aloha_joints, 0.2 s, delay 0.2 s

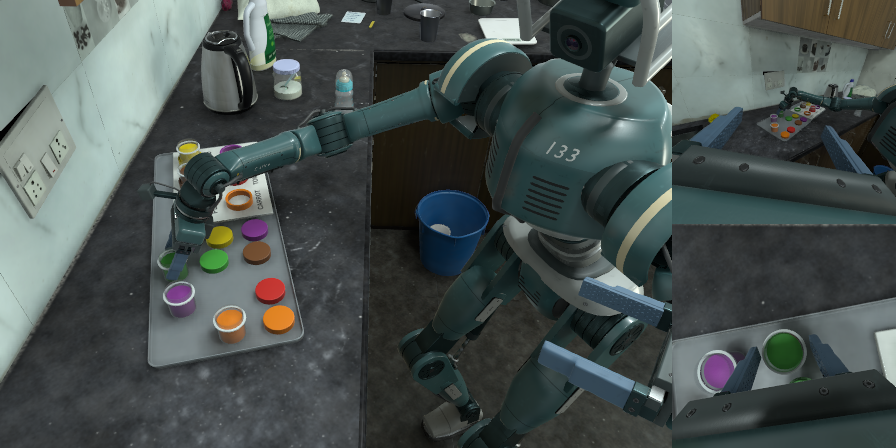R joints 61 30 -47 66 -140 79 33, 672 -285 907, 46 -8 -89, -17 -99 0, 68. L joints 19 48 42 118 -57 86 -30, 346 316 1240, 47 -88 -7, -88 -45 -16, 110. Torso joints 386. Base. Camera 682 512 1652, -30 -68 -67, -91 42 -1
[0.332, 0.843, 0.735, 2.060, -0.995, 1.499, -0.523, 1.00, 1.062, 0.518, -0.824, 1.157, -2.435, 1.376, 0.572, 0.62, 0.386, 0.000, 0.000, 0.000]

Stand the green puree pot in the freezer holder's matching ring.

[0.332, 0.843, 0.734, 2.060, -0.995, 1.499, -0.524, 1.00, 1.063, 0.518, -0.824, 1.157, -2.435, 1.376, 0.572, 0.57, 0.386, 0.000, 0.000, 0.000]
